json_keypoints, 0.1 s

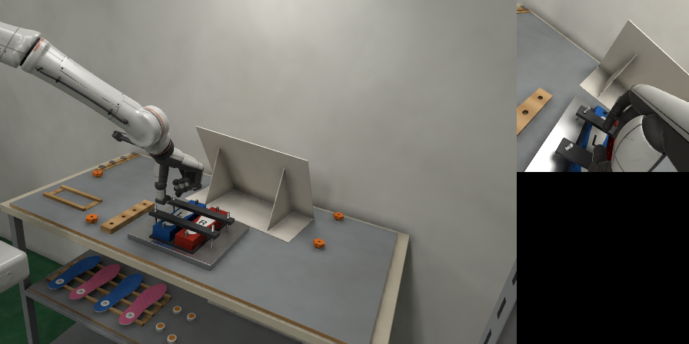R 515 -298 123, -1 -2 -100, 100 -5 -1, 15, tips 25 41 155, 25 93 157, 9 62 105, -14 57 94, -31 56 84. Base. Camera -339 -911 683, 85 36 -39, 43 -90 11
{"arm": {"points": [516.2, -295.7, 243.0, 497.1, -296.9, 123.2, 532.0, -298.6, 122.8], "thumb": [24.7, 40.9, 154.7], "index": [24.9, 92.8, 156.8], "middle": [8.9, 61.7, 105.3], "ring": [-13.7, 56.7, 93.7], "little": [-30.6, 55.9, 84.3]}, "base": [0.0, 0.0, 0.000]}

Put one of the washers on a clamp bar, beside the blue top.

{"arm": {"points": [536.6, -247.0, 247.7, 518.4, -246.7, 127.8, 553.2, -249.9, 127.6], "thumb": [25.2, 41.2, 154.7], "index": [25.3, 92.4, 156.8], "middle": [8.9, 61.9, 104.6], "ring": [-13.8, 56.5, 93.5], "little": [-30.4, 56.0, 83.6]}, "base": [-0.1, -0.3, 0.000]}
